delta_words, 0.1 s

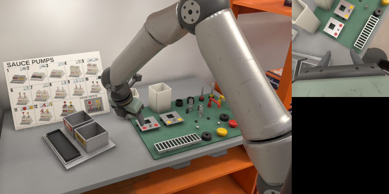R -48 524 778, 23 91 35, 83 0 -56, 63. Camera 1458, 0 48 88, 100 1 0

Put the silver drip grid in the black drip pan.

R right 51 down 20 cw 12
